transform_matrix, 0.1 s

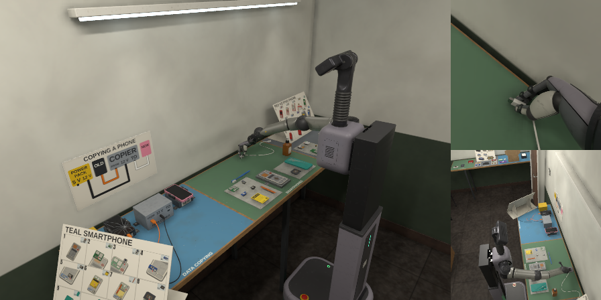R 701 -72 15, -2 31 -95, 100 6 0, 3, tips 12 30 104, 21 44 106, 6 47 105, -8 35 48. Base. Camera -451 1239 917, 63 -64 -44, -73 -68 -5
matrix: -0.059 0.998 -0.019 0.701 0.949 0.062 0.311 -0.072 0.311 0.000 -0.950 0.015; gripper: 0.003; thumb: 0.012 0.030 0.104; index: 0.021 0.044 0.106; middle: 0.006 0.047 0.105; ring: -0.008 0.035 0.048
base: 0.000 0.000 0.000

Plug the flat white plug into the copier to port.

matrix: -0.060 0.998 -0.014 0.701 0.948 0.062 0.312 -0.072 0.312 0.005 -0.950 0.036; gripper: 0.000; thumb: 0.015 0.045 0.099; index: 0.017 0.033 0.102; middle: 0.005 0.041 0.102; ring: -0.008 0.036 0.047
